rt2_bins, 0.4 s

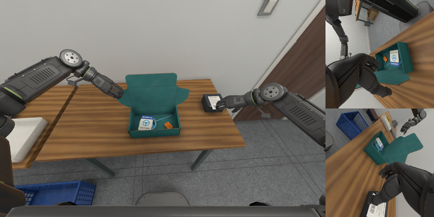R 508 -324 169, 30 -5 -95, 15 99 -1, 64, tips 13 1 105, 17 78 105, 4 77 105, -10 78 102, -23 79 90. L 564 238 245, 49 -28 -83, 67 73 15, 64, tips 13 -1 104, 18 -78 105, 3 -78 105, -11 -78 102, -23 -79 90. Base. Head 0 50. Camera 131 -1 639, 64 0 -77, 0 -100 0

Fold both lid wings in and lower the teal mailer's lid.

0 151 181 148 122 107 201 53 128 128 128 128 128 128 128 128 128 128 128 128 128 128 128 128 128 128 128 128 128 51 128 128 128 128 128 128 128 128 128 128 128 128 128 128 128 128 128 128 128 128
